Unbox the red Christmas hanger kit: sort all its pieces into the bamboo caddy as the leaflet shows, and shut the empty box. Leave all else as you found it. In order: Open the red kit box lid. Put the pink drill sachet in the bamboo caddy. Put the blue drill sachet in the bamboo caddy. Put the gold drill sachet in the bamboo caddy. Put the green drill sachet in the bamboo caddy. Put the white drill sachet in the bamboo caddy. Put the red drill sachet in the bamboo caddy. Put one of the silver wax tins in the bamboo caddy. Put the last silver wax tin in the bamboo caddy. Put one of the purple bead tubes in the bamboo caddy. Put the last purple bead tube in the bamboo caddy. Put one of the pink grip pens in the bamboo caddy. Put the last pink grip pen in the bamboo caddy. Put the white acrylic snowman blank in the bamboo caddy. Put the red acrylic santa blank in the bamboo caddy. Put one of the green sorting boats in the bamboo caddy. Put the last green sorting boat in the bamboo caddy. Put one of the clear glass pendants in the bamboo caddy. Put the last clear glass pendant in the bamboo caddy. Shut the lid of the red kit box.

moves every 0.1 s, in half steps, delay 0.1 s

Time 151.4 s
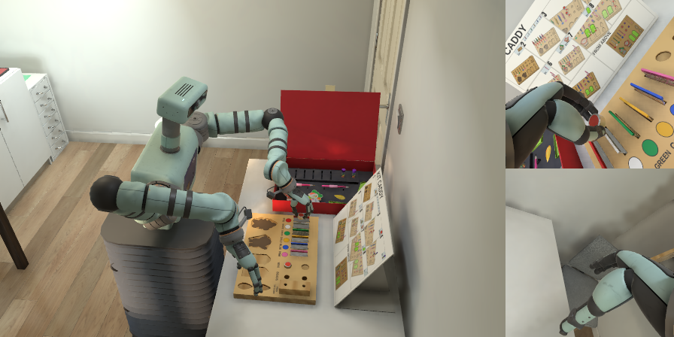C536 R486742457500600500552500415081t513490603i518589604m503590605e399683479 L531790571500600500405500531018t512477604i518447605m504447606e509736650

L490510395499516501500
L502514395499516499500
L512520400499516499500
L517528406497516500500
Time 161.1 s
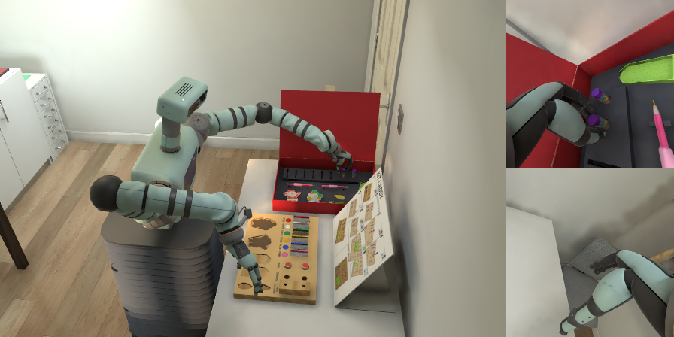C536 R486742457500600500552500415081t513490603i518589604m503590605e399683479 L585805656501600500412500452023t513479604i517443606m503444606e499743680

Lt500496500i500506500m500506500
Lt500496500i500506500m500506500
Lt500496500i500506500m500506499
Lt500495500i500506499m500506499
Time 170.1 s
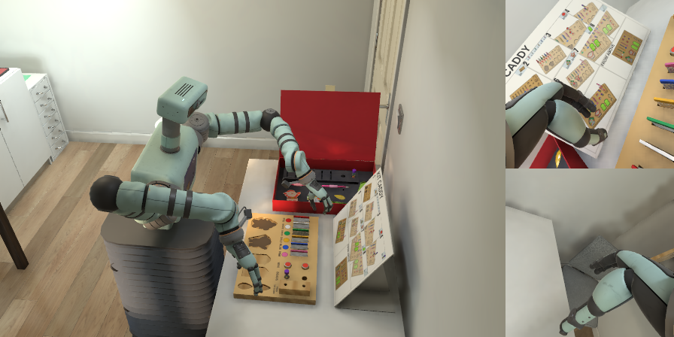C536 R486742457500600500552500415081t513490603i518589604m503590605e399683479 L550788577509599493419511557030t513482604i517439606m503440605e505743665

L554496596499478496500
L552498594499480496500
L549498594500480494500
L549496594499480493500
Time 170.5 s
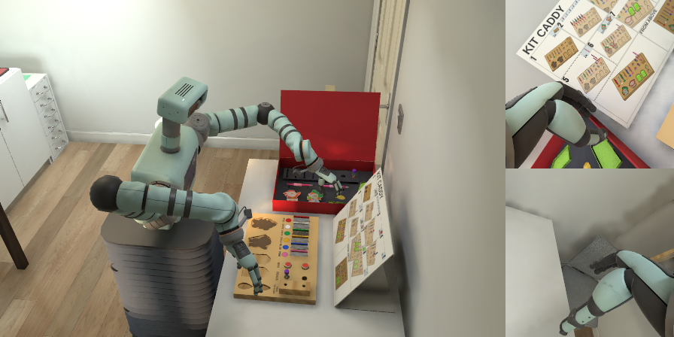C536 R486742457500600500552500415081t513490603i518589604m503590605e399683479 L561788596513599493412514545030t513482604i517439606m503440605e501742677

L551498596497480494500
L552500594499478496500e484494524
L552500594500478494500
L551498593500480494500
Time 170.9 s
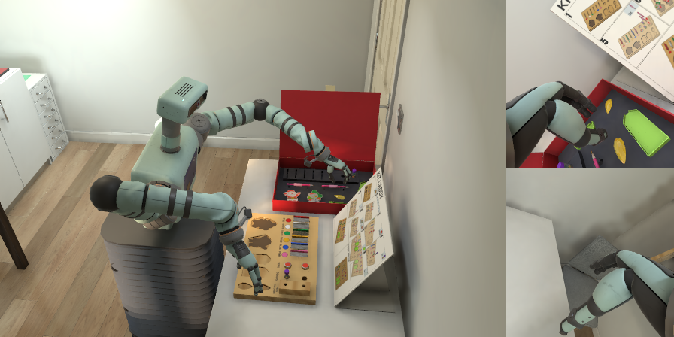C536 R486742457500600500552500415081t513490603i518589604m503590605e399683479 L573788617517598494407518531030t513482604i517439606m503440605e496741685

L551502593500480494500
L551504593499480493500
L549504591499480493500
L547506586500480494500
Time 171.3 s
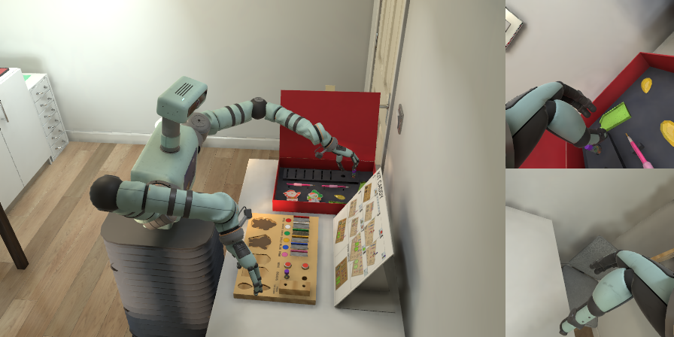C536 R486742457500600500552500415081t513490603i518589604m503590605e399683479 L587789640522597496404523514030t513482604i517439606m503440605e494742688

L534516561501486496500
L519524534500492497500
L507514516
L499502504501498499500
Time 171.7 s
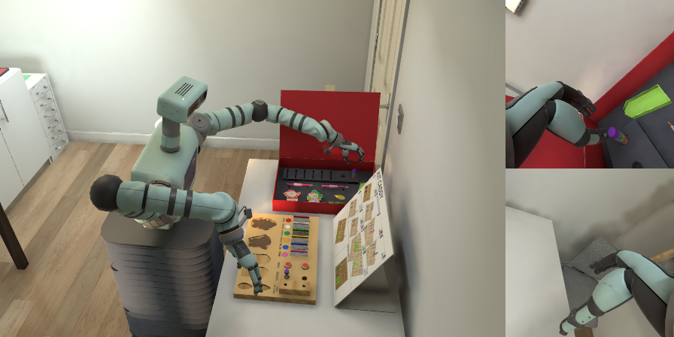C536 R486742457500600500552500415081t513490603i518589604m503590605e399683479 L595793655525597499403525503030t513482604i517439606m503440605e495745687

L496498499
hold
L499498499
L500510497
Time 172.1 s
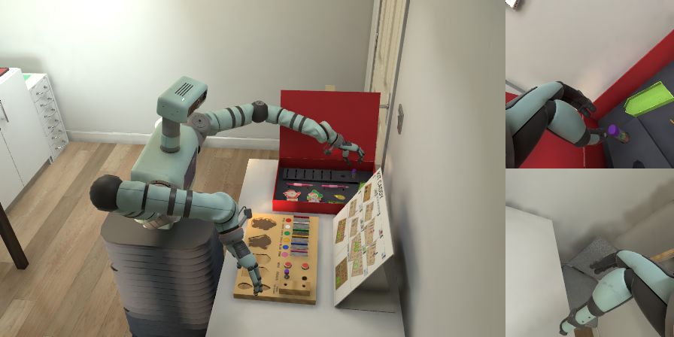C536 R486742457500600500552500415081t513490603i518589604m503590605e399683479 L595794655526597500403526503030t513482604i517439606m503440605e495746687

L500524497
L499532499
L497532497499502499500
L499530499e504514490
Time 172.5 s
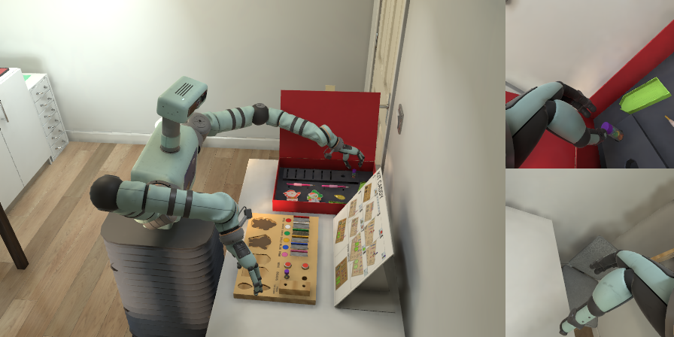C536 R486742457500600500552500415081t513490603i518589604m503590605e399683479 L596799655526597500403526503030t513482604i517439606m503440605e495748685

L499524501e506510489
L497514500
hold
hold
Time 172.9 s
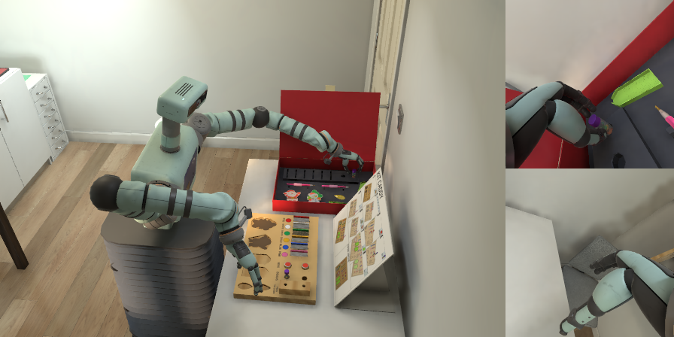C536 R486742457500600500552500415081t513490603i518589604m503590605e399683479 L596805655526597499403526503030t513482604i517439606m503440605e495751684

Lt500498500i500504500m500502500
Lt500496500i500506500m500505500
Lt500496500i500506499
Lt500496500i500506499m500505500
